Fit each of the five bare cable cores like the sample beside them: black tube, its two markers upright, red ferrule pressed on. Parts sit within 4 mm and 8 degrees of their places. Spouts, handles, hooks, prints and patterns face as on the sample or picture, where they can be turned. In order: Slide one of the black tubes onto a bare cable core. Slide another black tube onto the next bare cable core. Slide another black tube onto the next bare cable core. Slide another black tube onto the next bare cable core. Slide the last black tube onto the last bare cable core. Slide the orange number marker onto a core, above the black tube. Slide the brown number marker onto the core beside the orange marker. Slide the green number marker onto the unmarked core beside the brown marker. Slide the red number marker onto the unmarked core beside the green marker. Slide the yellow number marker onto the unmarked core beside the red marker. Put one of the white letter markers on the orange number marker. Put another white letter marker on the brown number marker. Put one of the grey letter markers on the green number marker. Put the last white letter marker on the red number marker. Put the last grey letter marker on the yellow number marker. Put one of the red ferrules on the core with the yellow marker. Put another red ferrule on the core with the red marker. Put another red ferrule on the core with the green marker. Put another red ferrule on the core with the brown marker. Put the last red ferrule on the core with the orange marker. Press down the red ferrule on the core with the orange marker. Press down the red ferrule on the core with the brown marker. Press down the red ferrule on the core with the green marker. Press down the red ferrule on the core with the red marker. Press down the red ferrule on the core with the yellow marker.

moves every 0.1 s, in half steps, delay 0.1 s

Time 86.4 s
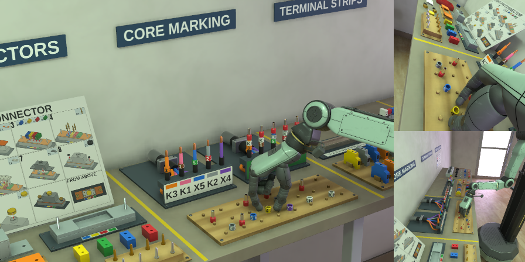C522 R538696619499600496400500507012t519534649i521579650m508552589r487548579e637636572

R500502500t500504500i500497500
Rt501506500i501493500
Ri501493500
Rt500506500i500495500
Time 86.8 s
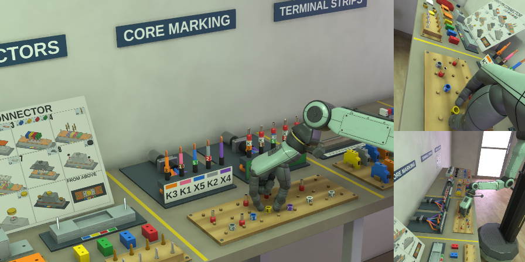C522 R538696619499600496400500507006t519538649i521574650m508552589r487548579e637636572

Rt500506500i500495500
Rt500507498i500494498m500500499
R499494498t501512496i502489496m501500496r500500497
R497482499t502516494i503485494r500500496
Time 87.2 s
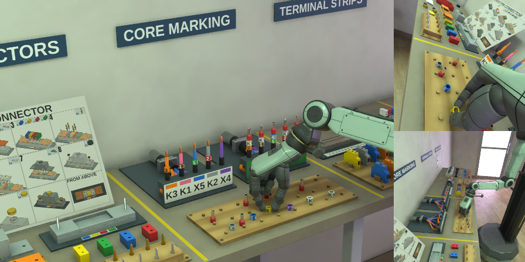C522 R538696619499600496400500507001t519541649i521570650m508552589r487548579e637636572

R498460501t502515495m500500496
R498440504m500500496r500500497
R493420511500498500500m500500496r500500497
R486410523499494498500m500500496r500500497
